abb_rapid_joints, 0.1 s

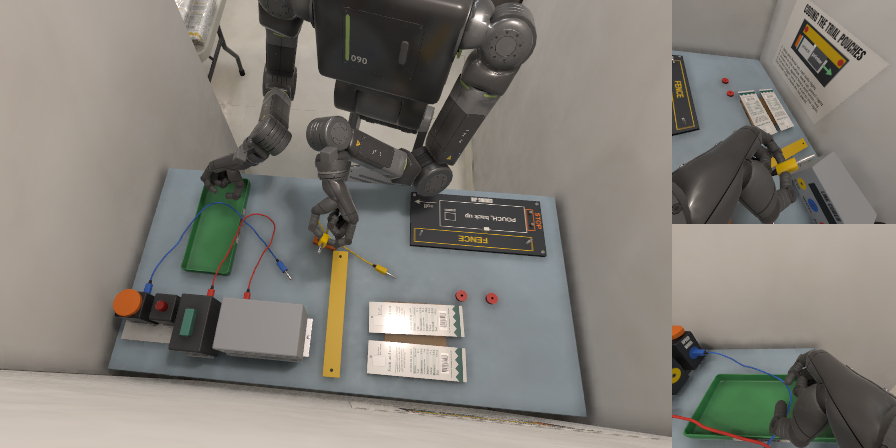R joints -8 14 -16 131 -37 -99 112, 362 -302 107, 60 -3 -80, -5 -100 0, 13, tips 17 27 107, 17 67 108, 7 43 74, -10 40 66, -22 40 59. L joints 23 -7 -53 115 -41 -115 142, 431 1 218, 81 -28 -52, -11 -93 34, 3, tips 18 -34 106, 18 -58 108, 6 -45 62, -10 -43 56, -22 -42 51. Torso joints 347. Base. Camera 682 132 971, -37 -14 -92, -34 94 -1
T_ROB_R: MoveAbsJ [-7.9,14.0,-15.6,130.7,-37.4,-99.1,112.2], vmax, fine, tool0;
T_ROB_R: g_MoveTo 12.7;
T_ROB_R: Set_thumb [17.4,27.4,106.6];
T_ROB_R: Set_index [17.2,66.9,107.9];
T_ROB_R: Set_middle [6.6,43.4,74.2];
T_ROB_R: Set_ring [-9.8,40.3,66.0];
T_ROB_R: Set_little [-21.5,39.5,59.2];
T_ROB_L: MoveAbsJ [23.5,-6.5,-53.3,114.6,-40.6,-114.9,142.1], vmax, fine, tool0;
T_ROB_L: g_MoveTo 2.8;
T_ROB_L: Set_thumb [18.1,-33.9,105.7];
T_ROB_L: Set_index [18.4,-58.2,107.8];
T_ROB_L: Set_middle [6.2,-45.1,62.2];
T_ROB_L: Set_ring [-10.0,-42.5,55.8];
T_ROB_L: Set_little [-22.0,-42.3,50.8];
Set_torso [346.8];
Set_base [0.0,0.0,0.0];

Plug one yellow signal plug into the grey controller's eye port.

T_ROB_R: MoveAbsJ [-7.9,14.0,-15.6,130.7,-37.3,-99.1,112.1], vmax, fine, tool0;
T_ROB_R: g_MoveTo 13.2;
T_ROB_R: Set_thumb [16.9,27.7,106.2];
T_ROB_R: Set_index [17.2,66.9,108.2];
T_ROB_R: Set_middle [6.6,43.4,73.7];
T_ROB_R: Set_ring [-9.8,40.3,65.8];
T_ROB_R: Set_little [-21.0,39.7,58.7];
T_ROB_L: MoveAbsJ [25.3,-7.8,-51.0,106.0,-30.0,-115.1,148.2], vmax, fine, tool0;
T_ROB_L: g_MoveTo 0.0;
T_ROB_L: Set_thumb [19.0,-41.8,102.2];
T_ROB_L: Set_index [19.8,-49.2,103.2];
T_ROB_L: Set_middle [6.3,-44.3,62.7];
T_ROB_L: Set_ring [-10.1,-42.7,55.6];
T_ROB_L: Set_little [-21.7,-42.3,50.7];
Set_base [0.1,0.1,0.0];
